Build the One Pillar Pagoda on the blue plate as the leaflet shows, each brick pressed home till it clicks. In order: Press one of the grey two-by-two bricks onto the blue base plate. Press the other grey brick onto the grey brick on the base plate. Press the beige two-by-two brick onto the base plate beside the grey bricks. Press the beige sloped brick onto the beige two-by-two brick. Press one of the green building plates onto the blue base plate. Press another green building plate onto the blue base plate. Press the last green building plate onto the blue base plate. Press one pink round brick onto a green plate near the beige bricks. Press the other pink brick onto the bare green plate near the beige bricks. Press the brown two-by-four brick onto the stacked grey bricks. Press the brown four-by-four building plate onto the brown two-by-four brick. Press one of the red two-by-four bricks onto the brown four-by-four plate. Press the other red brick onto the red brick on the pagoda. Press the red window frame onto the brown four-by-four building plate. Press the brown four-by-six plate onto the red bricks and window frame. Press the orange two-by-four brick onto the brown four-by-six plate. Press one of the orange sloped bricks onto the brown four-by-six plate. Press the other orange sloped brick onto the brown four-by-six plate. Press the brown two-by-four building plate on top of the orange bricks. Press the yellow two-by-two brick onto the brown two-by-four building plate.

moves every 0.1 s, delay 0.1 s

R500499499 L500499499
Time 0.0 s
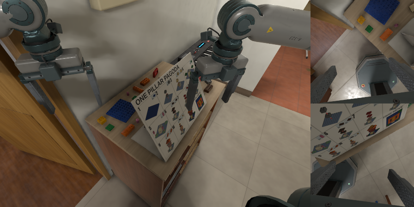C546 R544592342500600500596500527128e627538330 L438584331500600500596500527128e364530291 E484546

R499496499 L500496499
R499489499e499491501 L500490499e500492501
R499480499e499482501 L499480498e500482500
R500472498e499475501 L499472498e500475500
R500469498e499473501 L499469498e501473500
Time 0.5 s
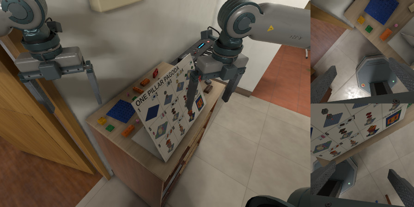C546 R544591342500600500596500527128e627537330 L438583331500600500596500527128e364529291 E484546

R500471498e498475501 L500471499e501475501
R499475499e498477502 L500476499e501478501
R499483499e499481502 L500483499e500482501
hold
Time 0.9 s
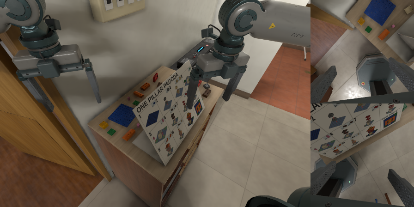C546 R544590342500600500596500527128e627537330 L438582331500600500596500527128e364529291 E484546

hold
hold
hold
hold
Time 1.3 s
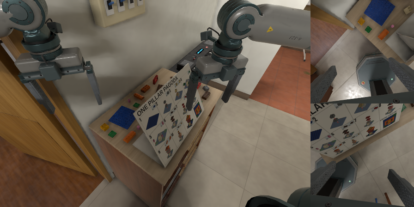C546 R544592342500600500596500527128e627537330 L438584331500600500596500527128e364529291 E484546

hold
B499494500
B496483500
B492469500
B489457500
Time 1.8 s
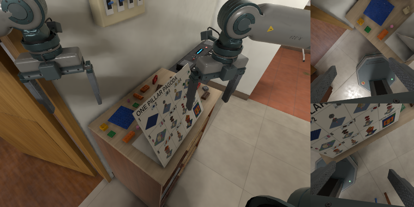C546 R545591342501600500596500527128e629537330 L438584331501600500596499527128e366529291 E484546

B487448500
B486441500
B485438500
B485439500
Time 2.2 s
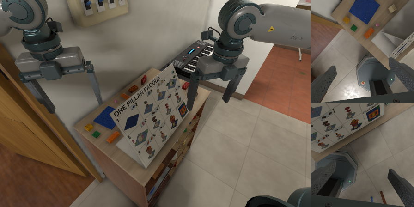C546 R544592341500600500596500527128e627537330 L438583331500600500596500527128e364529292 E484546

R499499499 B486443500
B487448499
B489457499
B492469500
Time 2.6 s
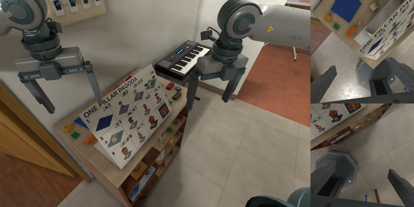C546 R544592342500600500596500527128e626537330 L438583331500600500596500527128e363529291 E484546

B496482500
B499492500
B503495501
B508491502
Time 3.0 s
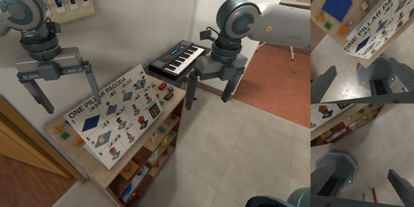C546 R543592342500600500596500527128e625537330 L437583331500600500596500527128e362530291 E484546

B513483502
B517475503
B521468504
B525463505
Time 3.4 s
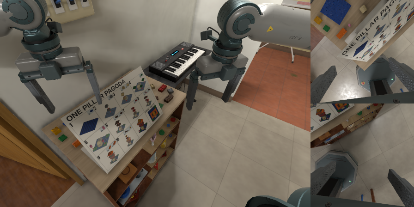C546 R544591342500600500596500527128e628537331 L438583332500600500596500527128e365530292 E484546

B529459506
B533455506
B535451507
B538448507
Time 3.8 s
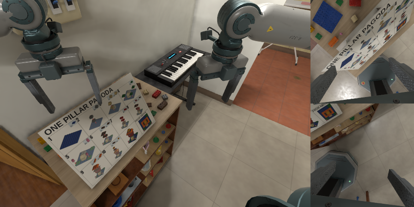C546 R544591342500600500596500527128e627537330 L438583332500600500596500527128e365529292 E484546

B540445508
B541442508
B542441508
B542440508
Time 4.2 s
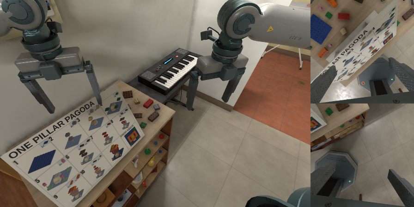C546 R544592342500600500596500527128e627537330 L438583331500600500596500527128e364529291 E484546

B542440508
B542441508
B541443508
B539445507
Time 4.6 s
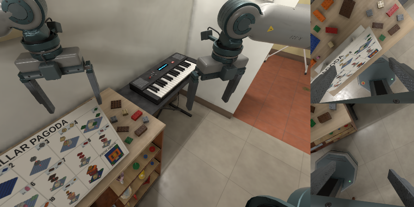C546 R544592342500600500596500527128e627537330 L438583331500600500596500527128e364529291 E484546

B537448507
B535452507
B532456506
B528460505
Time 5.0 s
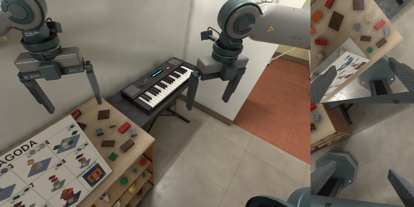C546 R544592341500600500596500527128e626537329 L438583331500600500596500527128e364529291 E484546

B524466505
B520472504
B516478503
B511484502
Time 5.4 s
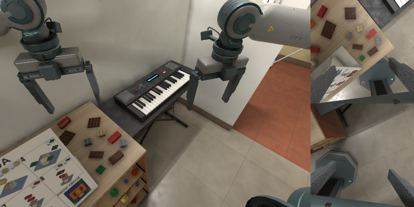C546 R544592341500600500596500527128e626537329 L438583331500600500596500527128e363529290 E484546

B506490501
hold
hold
hold
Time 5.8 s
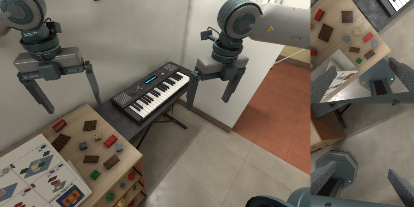C546 R544592341500600500596500527128e626537329 L438583331500600500596500527128e363529290 E484546

L499500499
hold
hold
hold
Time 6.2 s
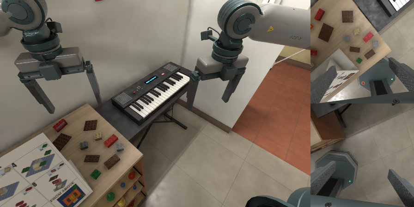C546 R544592342500600500596500527128e627537330 L438583331500600500596500527128e364529291 E484546

hold
hold
hold
hold
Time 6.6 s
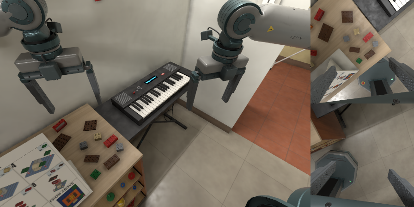C546 R544592342500600500596500527128e627537330 L438583331500600500596500527128e364529291 E484546

hold
E510500
E533500
E566499
E599499
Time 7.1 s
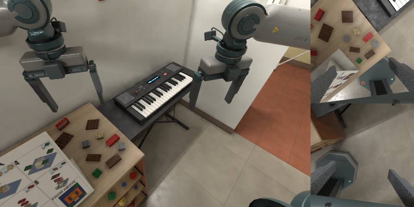C546 R549592340500600500597500523128e631537325 L442583333500600500597500523128e367529296 E487546

E627498
E645498
E651498
E645498
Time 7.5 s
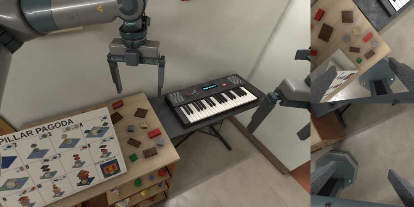C546 R593592305500600500597500476128e659537254 L495584348500600500597500476128e411530350 E514545

E627499
E598499
E562500
hold
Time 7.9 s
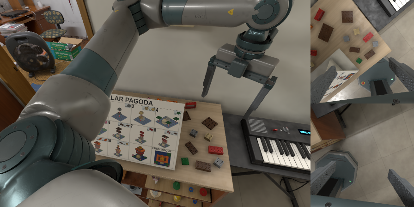C545 R618592243500600500569500428128e646538164 L558584332500600500569500428128e489530378 E546545

hold
hold
hold
hold
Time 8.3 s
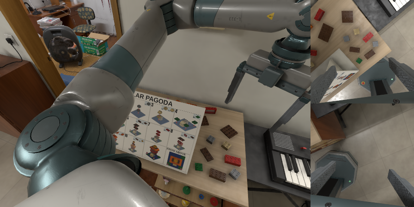C545 R618592230500600500561500421128e638538149 L569584325500600500561500421128e505530378 E552545

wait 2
Le498492499
Le495480497
Le493471495
Le492468494
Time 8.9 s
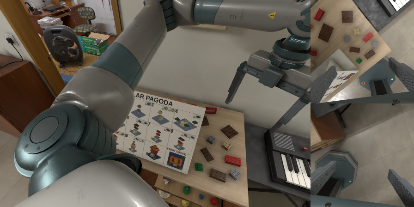C545 R618592230500600500561500420128e638538148 L569584325500600500561500421128e504527378 E552545

Le492468493
Le493469492
Le495476493
hold
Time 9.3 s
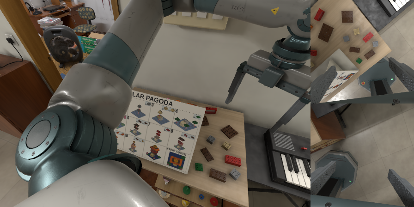C545 R618592230500600500561500420128e638538149 L569584325500600500561500421128e501515376 E552545

hold
hold
L498514506500495500496
L498531513500488500469
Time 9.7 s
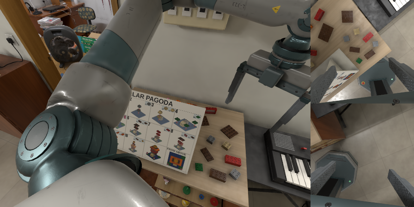C545 R618592230500600500561500420128e638538149 L569584325500600500561500421127e500512375 E552545

L498550522500474500500
L498560528500461499475e493529512
L498564530500449499500e492529512
L497563529500443499477e496529509
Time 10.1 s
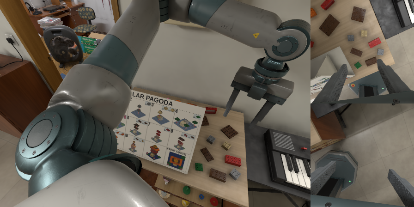C545 R618592230500600500561500420128e638538149 L569601332500600500584500445072e499519378 E552545

L497561527500441500500e497531509
L497561525501440500500e500530507
L498563525501440500500
L498565525501442499500
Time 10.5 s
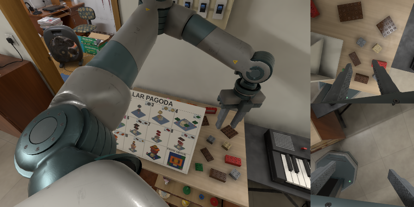C545 R618592230500600500561500420128e638538149 L569623342499600500599501514050e497530381 E552545

L498568523501448499500
L498567521500457499500
L498559515500473499500e507535500
L498546509500487499500
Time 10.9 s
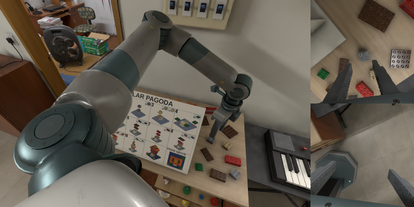C545 R618592230500600500561500420128e638538148 L568647350499600500574501568050e498543383 E552545

L499527503
hold
L499502500
hold
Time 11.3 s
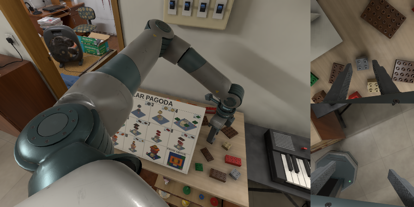C545 R618592230500600500561500420128e638537148 L568656351500600500569500572050e499550383 E552545

L499499500
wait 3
L499498499
hold
hold
